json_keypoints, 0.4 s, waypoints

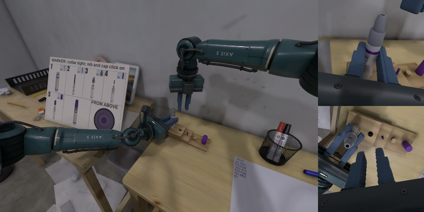R 548 -101 151, 0 -1 -100, 3 -100 1, 17. L 568 -69 74, 61 -78 -10, -79 -62 0, 18. Base. Camera 118 -2 440, 83 -1 -55, -2 -100 0
{"right": {"points": [547.6, -100.8, 271.5, 547.1, -83.2, 151.4, 548.2, -119.8, 151.6]}, "left": {"points": [494.2, 24.6, 86.3, 552.8, -81.2, 74.0, 582.8, -57.7, 74.0]}, "base": [0.0, 0.0, 0.000]}

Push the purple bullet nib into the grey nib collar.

{"right": {"points": [533.3, -124.1, 247.7, 521.4, -110.9, 127.6, 544.8, -139.0, 127.7]}, "left": {"points": [493.9, 24.3, 86.3, 559.7, -75.8, 74.0, 575.5, -63.4, 74.0]}}
